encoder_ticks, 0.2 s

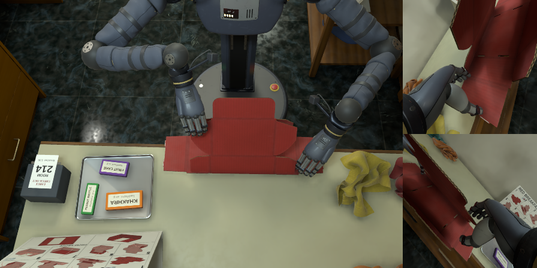R joints 65 47 -58 131 50 -85 53, 478 -113 151, 10 5 -99, 93 35 11, 59, tips 15 10 124, 21 83 126, 4 84 125, -12 85 122, -27 87 109. L joints 34 53 -35 106 66 -65 -7, 532 246 16, 2 0 -100, -76 65 -1, 85, tips 16 4 124, 21 -97 126, 4 -97 125, -12 -97 122, -28 -96 106. Torso joints 614. Base. Camera 1015 6 1218, -42 -9 -90, -7 100 -7
2793,2579,1383,3535,2618,1085,2648,59,15,10,124,21,83,126,4,84,125,-12,85,122,-27,87,109,2435,2653,1651,3254,2795,1312,1973,85,16,4,124,21,-97,126,4,-97,125,-12,-97,122,-28,-96,106,614,0,0,2048

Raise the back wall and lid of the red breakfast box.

2857,2488,1378,3415,2625,995,2684,59,15,9,124,20,83,126,4,84,125,-12,85,122,-27,87,109,2431,2645,1641,3237,2791,1311,1968,88,19,3,125,21,-96,126,2,-104,126,-12,-97,122,-28,-98,105,613,0,0,2048
